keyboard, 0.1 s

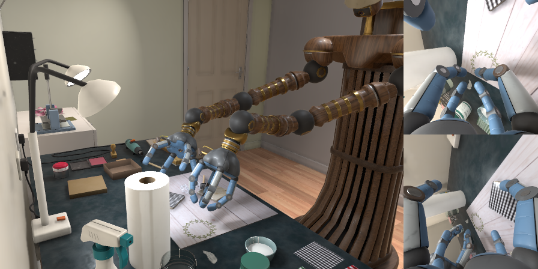R -107 449 1003, -29 57 -77, 80 58 12, 175, tips 0 -97 179, 97 0 179, 0 97 179, -97 0 179. L 14 471 850, -43 82 -39, -4 41 91, 33, tips 0 27 179, 26 0 179, 0 -26 179, -27 0 179. Camera 568, 1 28 96, 100 -2 0

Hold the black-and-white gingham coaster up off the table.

R> a5 f6 s1 L> x1
